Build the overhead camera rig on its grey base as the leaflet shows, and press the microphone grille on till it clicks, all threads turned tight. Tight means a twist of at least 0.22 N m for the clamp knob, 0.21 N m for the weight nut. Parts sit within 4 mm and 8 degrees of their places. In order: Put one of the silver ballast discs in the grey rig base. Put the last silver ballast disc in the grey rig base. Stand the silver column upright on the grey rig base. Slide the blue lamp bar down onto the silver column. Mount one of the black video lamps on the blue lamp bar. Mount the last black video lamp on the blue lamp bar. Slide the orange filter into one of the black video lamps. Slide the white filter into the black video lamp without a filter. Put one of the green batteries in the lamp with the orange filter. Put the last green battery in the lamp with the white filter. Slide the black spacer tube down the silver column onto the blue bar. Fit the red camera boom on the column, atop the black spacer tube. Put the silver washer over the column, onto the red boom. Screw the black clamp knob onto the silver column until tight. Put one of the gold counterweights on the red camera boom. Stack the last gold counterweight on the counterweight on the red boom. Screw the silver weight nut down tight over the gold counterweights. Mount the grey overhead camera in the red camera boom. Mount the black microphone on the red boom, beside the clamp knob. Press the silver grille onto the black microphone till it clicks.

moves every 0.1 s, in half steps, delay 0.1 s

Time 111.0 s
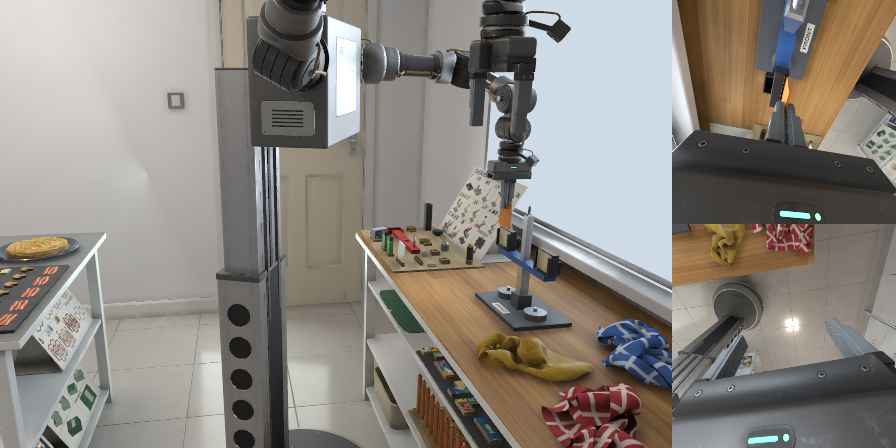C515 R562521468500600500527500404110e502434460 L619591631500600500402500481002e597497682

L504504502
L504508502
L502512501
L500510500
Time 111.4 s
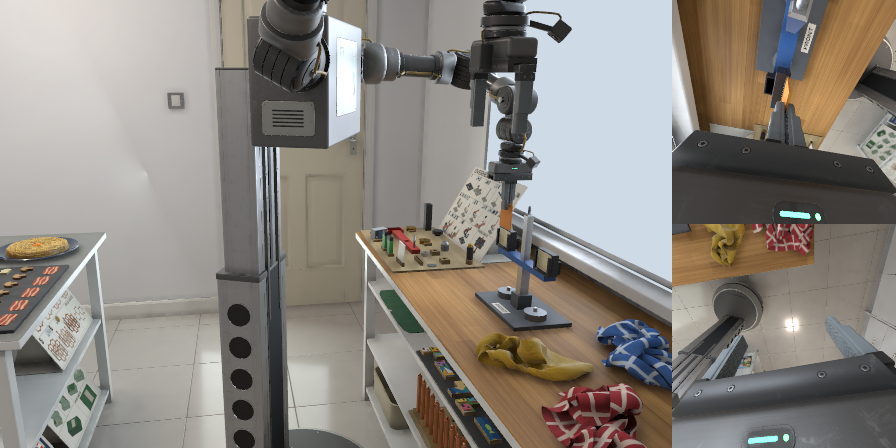C515 R563521468500600500527500404110e502434460 L620592632500600500402500481002e597498682

L502508501
L504508500
L502510501
L500514500
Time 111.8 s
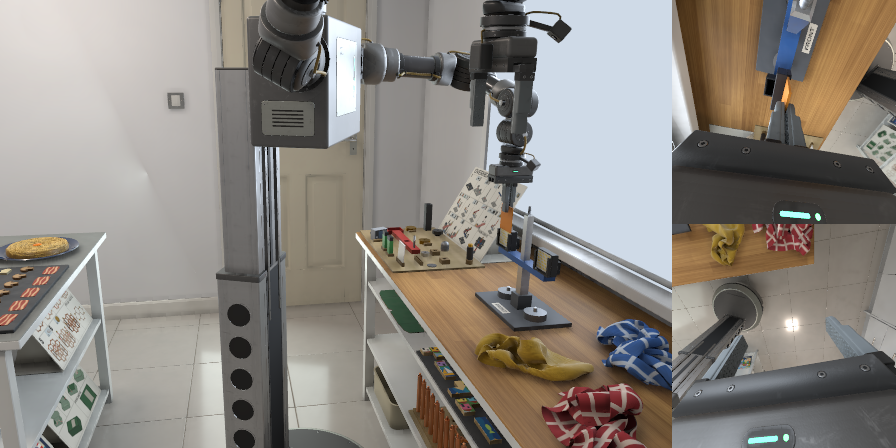C515 R563521468500600500527500404110e502434460 L621594631500600500402500481002e597499681

L500516500
L500518500
hold
hold
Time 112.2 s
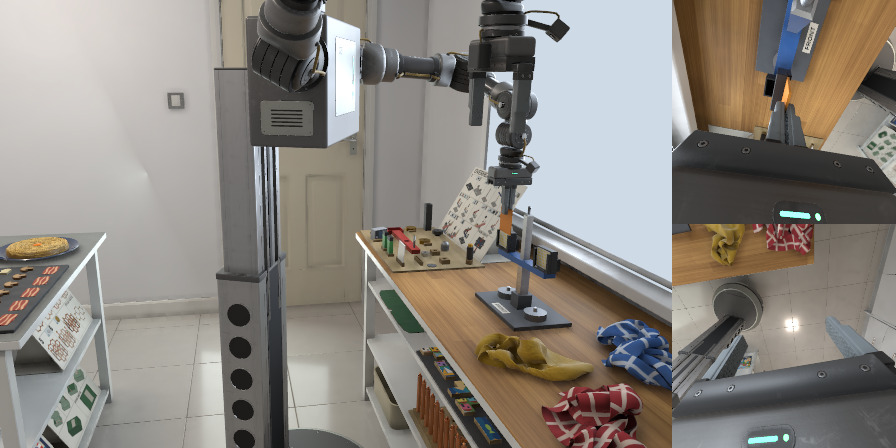C515 R562521468500600500527500404110e502434460 L620596632500600500402500481002e597501681

hold
hold
L498498499
hold
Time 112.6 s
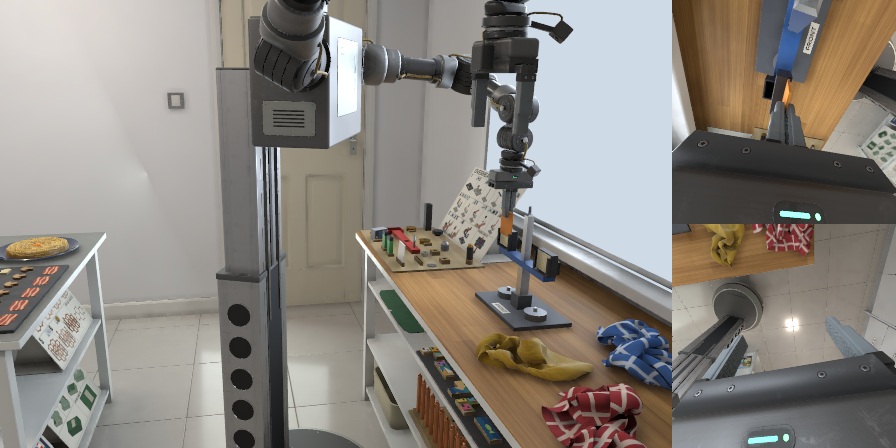C515 R563522468500600500527500404110e502434460 L621598632499600500402500481002e598501680

L498500499498500499500
L498500499
L497500501
hold
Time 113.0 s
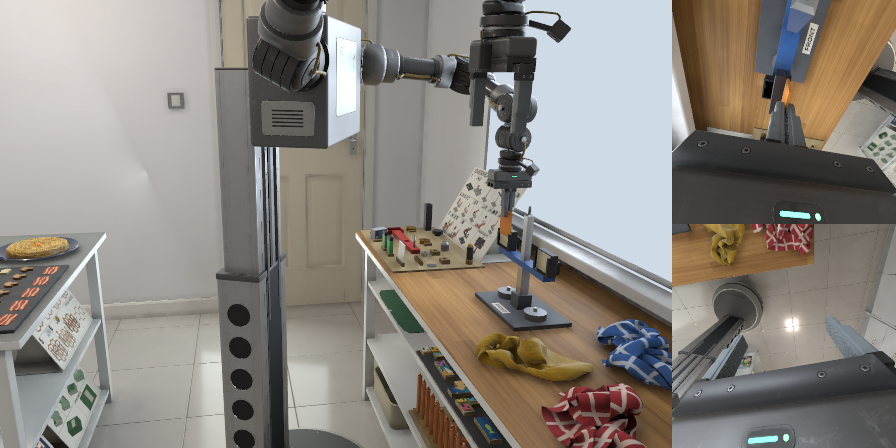C515 R563521468500600500527500404110e502434460 L620597631500600500402500481002e597501681

hold
hold
L498522499
L498542499
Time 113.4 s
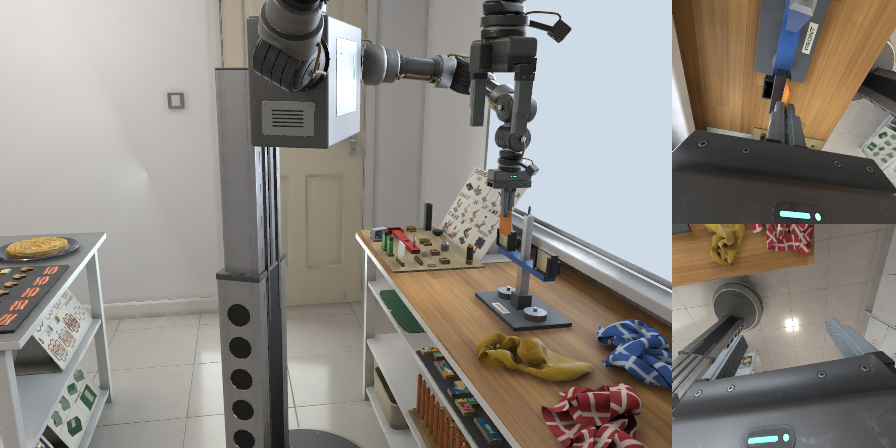C515 R562521468500600500527500404110e502433460 L620598632500600499402500480002e597502681

L500548500
L500534500
L500520500
hold
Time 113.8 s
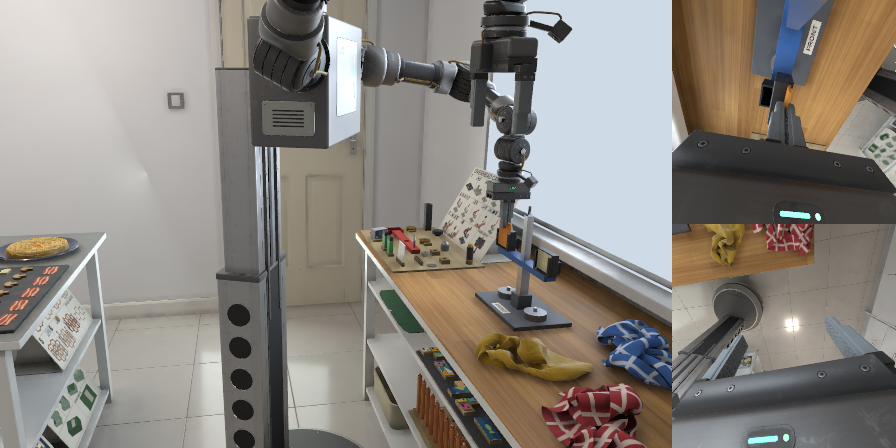C515 R563522468500600500527500404110e502434460 L620606632500600500402500481002e597507680

hold
hold
hold
hold
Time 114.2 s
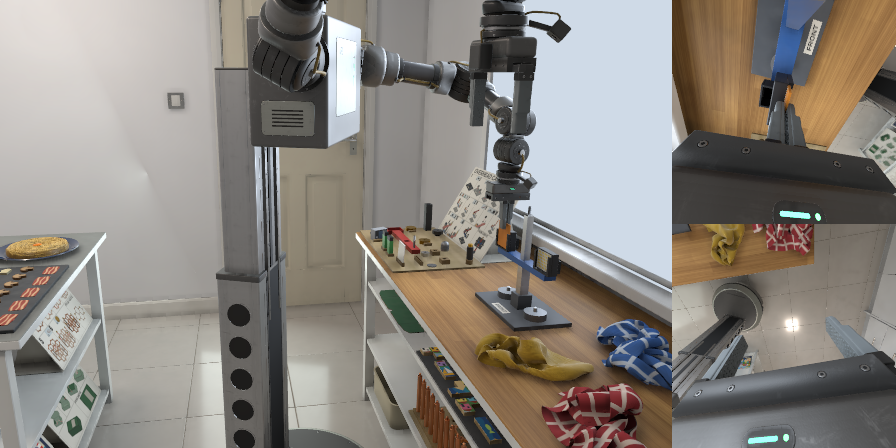C515 R563521468500600500527500404110e502434460 L620606632500600499402500481002e597507680

L500500500500500500512
hold
hold
hold
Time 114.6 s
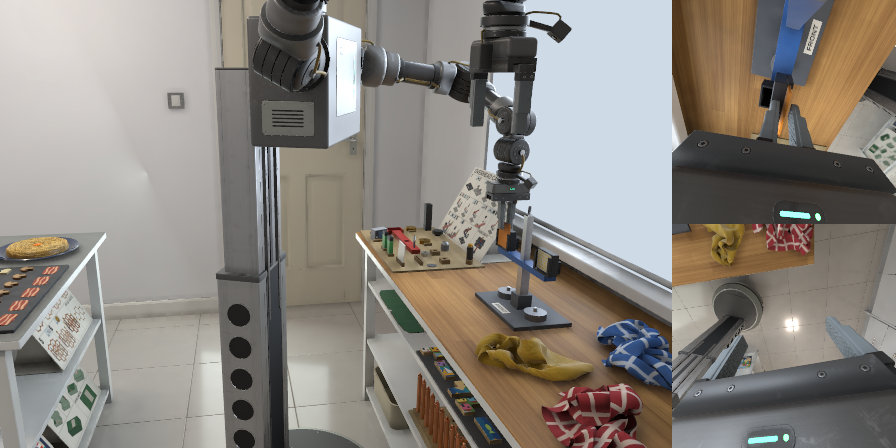C515 R563521468500600500527500404110e502434460 L620606632500600499402500481014e597507680

hold
hold
L500500500
hold
L503502499
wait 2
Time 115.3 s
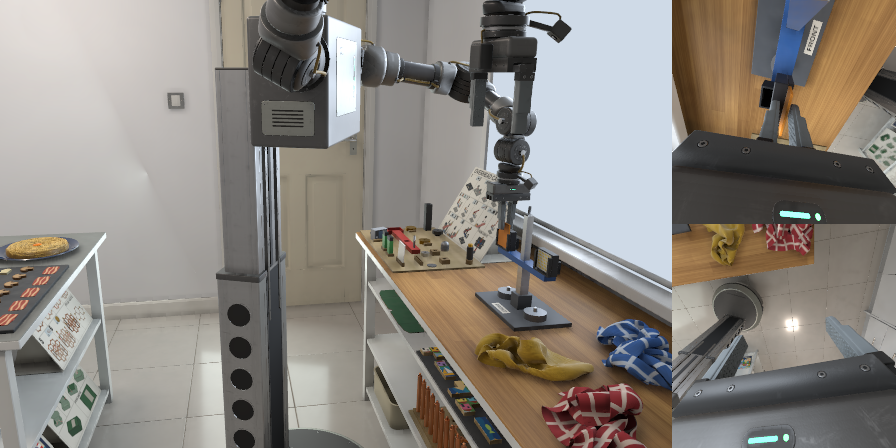C515 R563521468500600500527500404110e502434460 L620606631500600500402500481014e597507679

hold
L500478500
L497460501
L484462498
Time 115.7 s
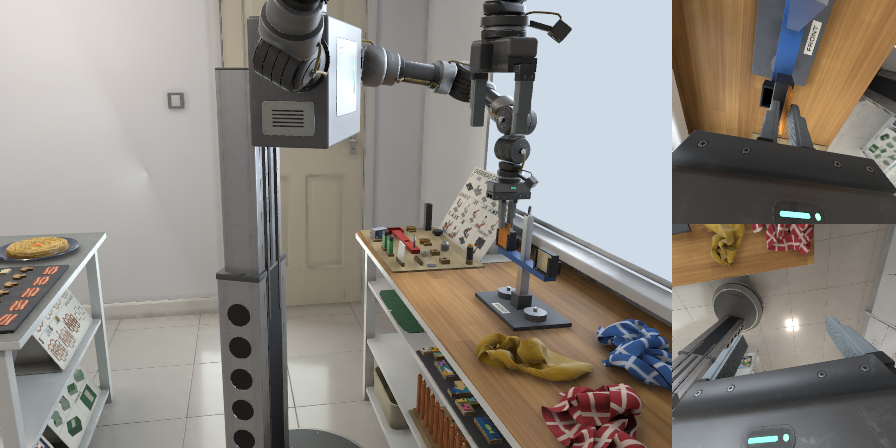C515 R563522468500600500527500404110e502434460 L620604631500600499402500481014e597506680

L462478493
L436490488e499492508
L423496487
L427502489
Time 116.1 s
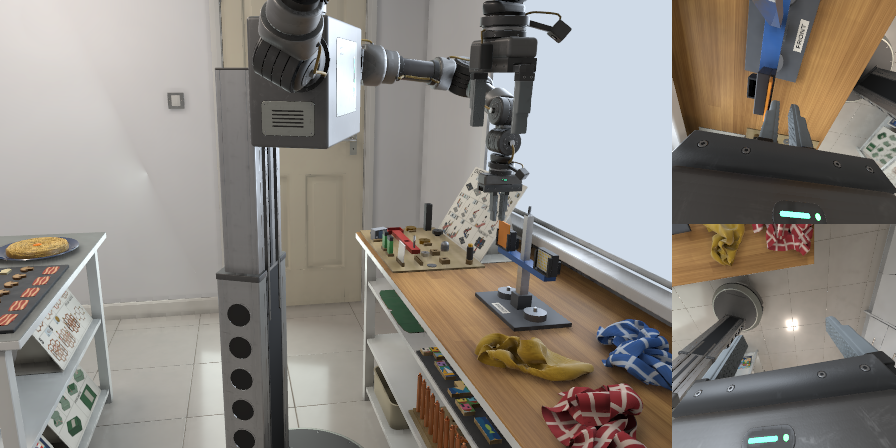C515 R563522468500600500527500404110e502434460 L609600629500600500402500481014e597503682

L444502490
L464504492
L480504496
hold
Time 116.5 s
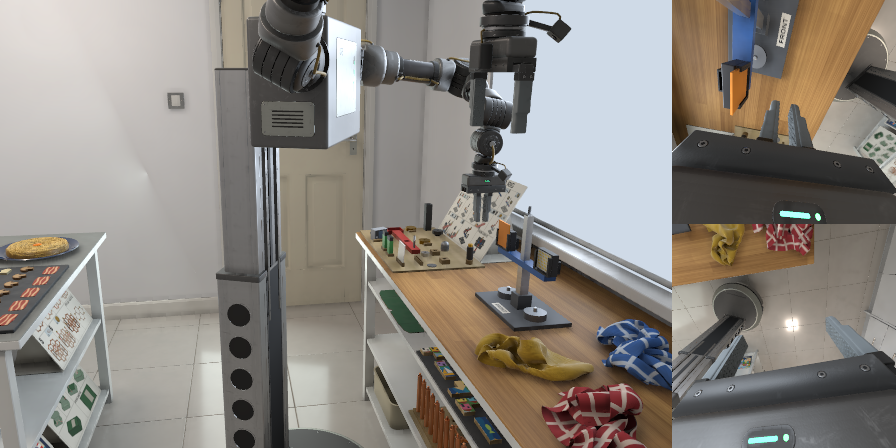C515 R563521468500600500527500404110e502434460 L601600628500600499402500481014e597504682

L496502500
hold
hold
hold
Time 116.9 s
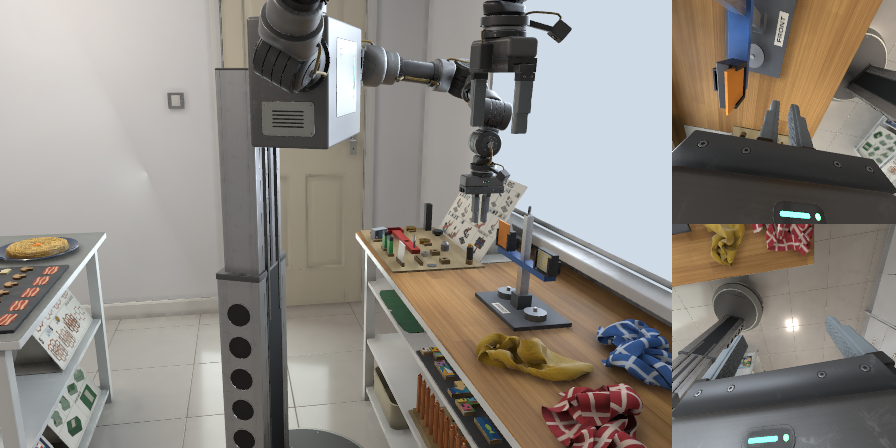C515 R563521468500600500527500404110e502434460 L600601628500600499402500481014e597505682

B500500498
B500500492
B500500483
B500500474
R497500497 L500498496 B500500466
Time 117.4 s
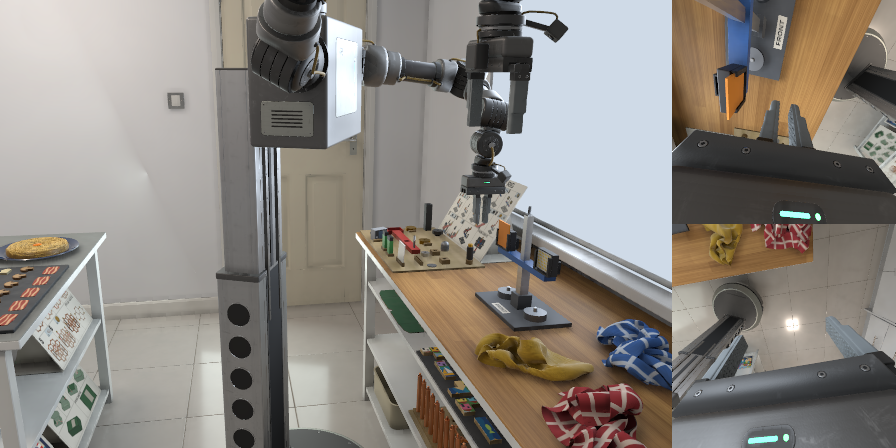C515 R560521466500600500525500403110e499434460 L601601625500600499401500483014e599505680

B500500459
R497500497 B500500451
B500500444
B500500438
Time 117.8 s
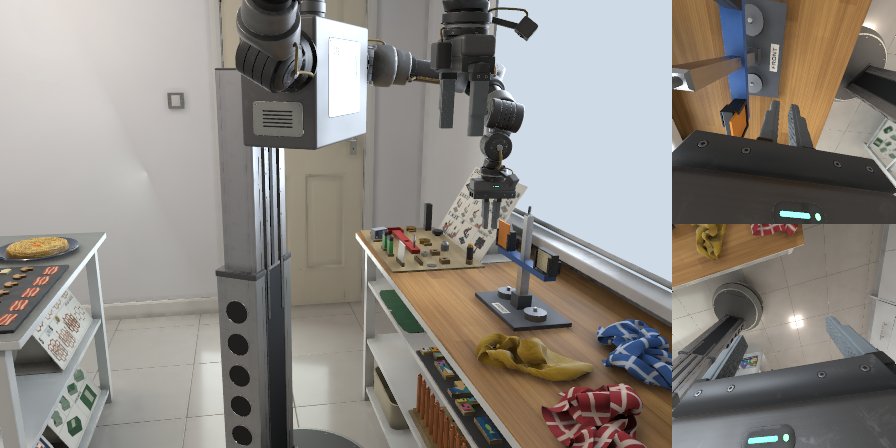C515 R541521455500600500511500401110e476434457 L604600607500600499400500497014e610504658

B500500433
R497500501 L498500499500502500500 B500500427
R496500500 B500500423
B500500420
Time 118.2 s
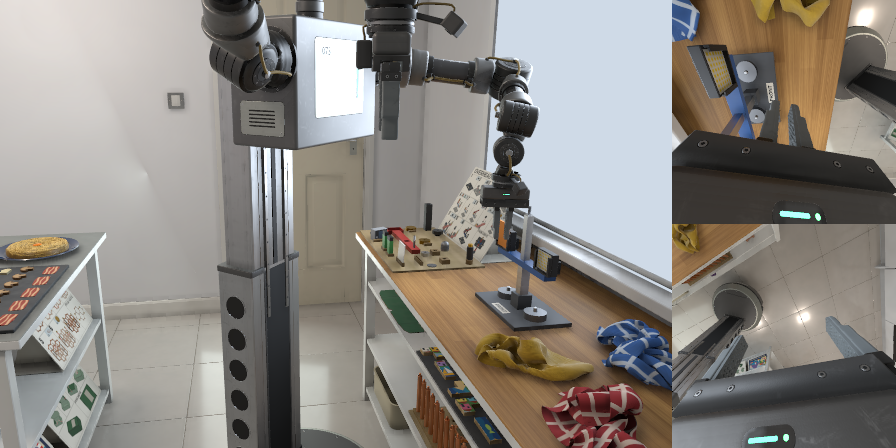C515 R515521446500600500493500400110e455434459 L604601584500600499401500515014e618504636

L500498500 B500500418
L500498500 B500500415
B500500416
B500500417
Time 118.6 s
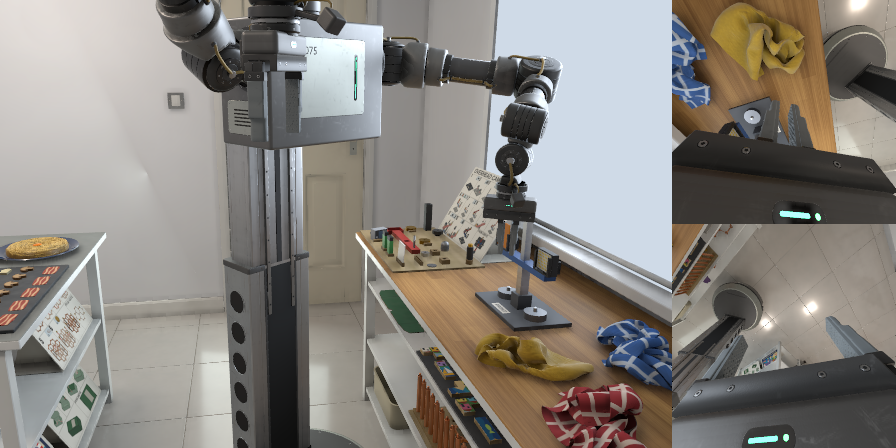C515 R472522440500600500466500406110e414434471 L596600549500600500409500542014e624504591

B500500418
B500500420
B500500423
B500500427
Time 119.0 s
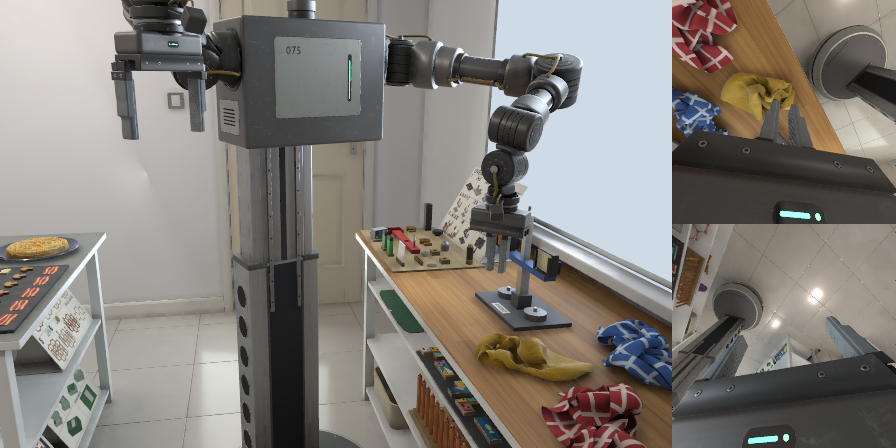C515 R434522446500600500445500417110e386434489 L580600521499600500422500562014e618504555

B500500432
B500500437
B500500443
B500500450
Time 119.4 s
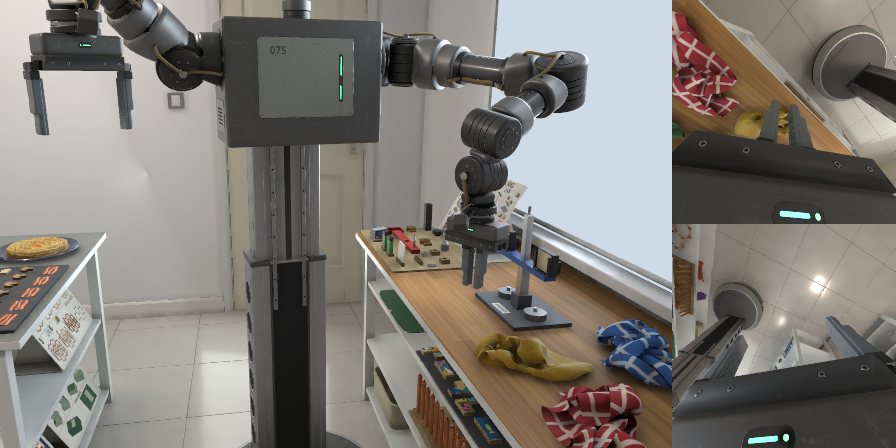C515 R408522455500600500431500428110e371434503 L565600503500600500434500575014e611504534

R503498499 L502500501 B500500458
L504500502 B500500465
R504500500 B500500474
B500500482
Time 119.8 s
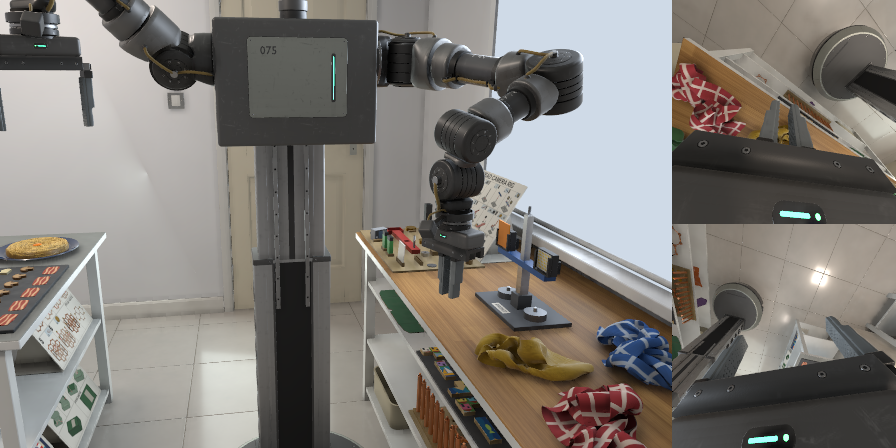C515 R390521465500600500422500437110e360434518 L553600492500600500444500583014e601504517

R504500500 L504502502500498500500 B500500491
B497500498
B488500500
B477500501
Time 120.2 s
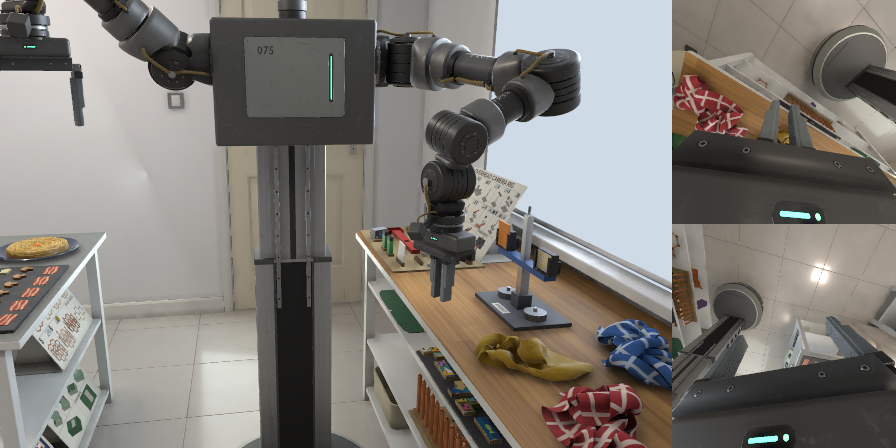C515 R386522468500600500420500440110e358434522 L549601490500600500447500584014e599505514

B465500501
L497492512 B455500501
B445500501
B439500501
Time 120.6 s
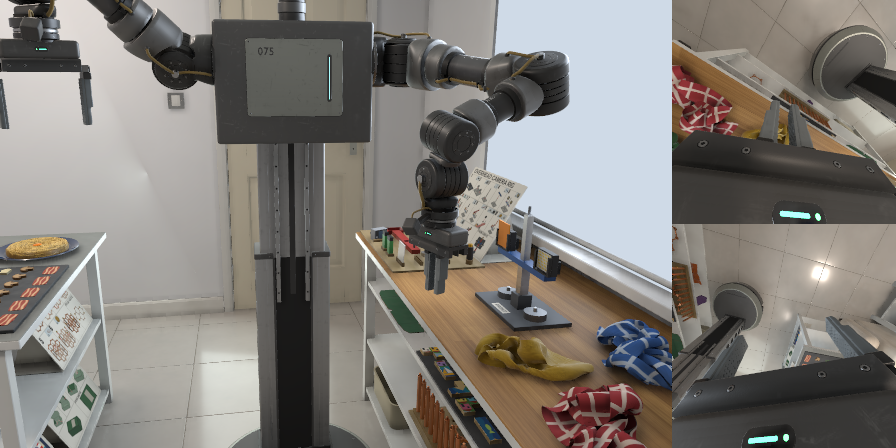C515 R385522480500600500420500440110e356434535 L548601503500600500446499584014e597505527

B435500501
B434500501
B434500501
B438500500
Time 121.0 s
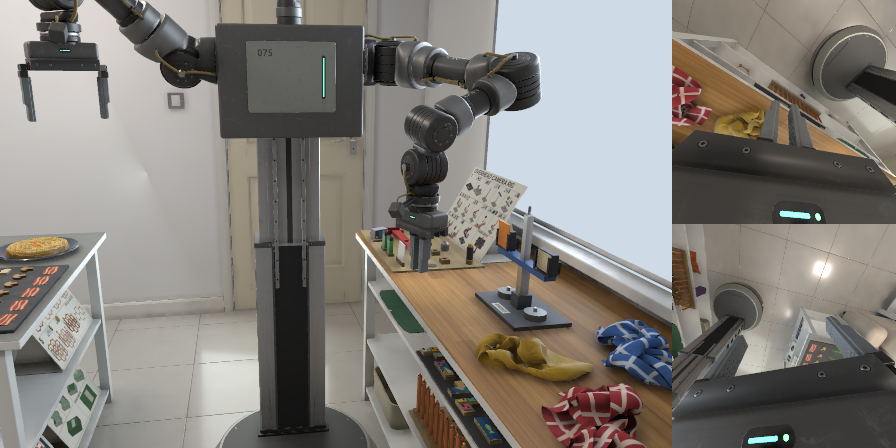C515 R381522512500600500420500440110e351434569 L544600535500600500446500584014e592504561

B443500500
B449500500
B459500501
B469500501
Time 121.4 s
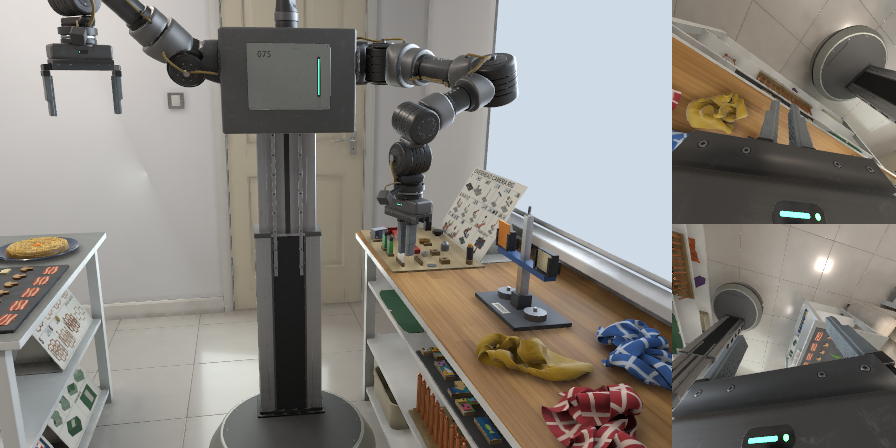C515 R377521536500600500420500440110e348434590 L540600559500600500446500584014e589504583

B481500500
B493500501
B499500511
L500504494 B501500529
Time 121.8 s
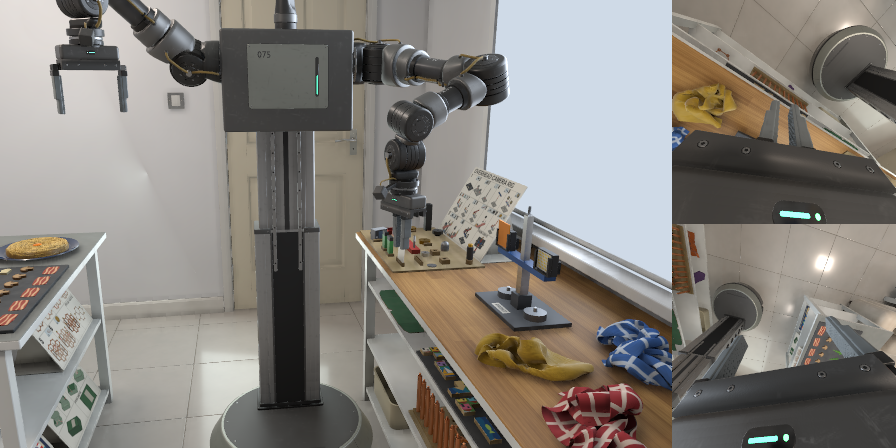C515 R377521542500600500420500439110e348434594 L540600566500600500446500584014e590504590

R504500495 B500500546
L507500505 B500500557
R508494506 B500500561
B500500558
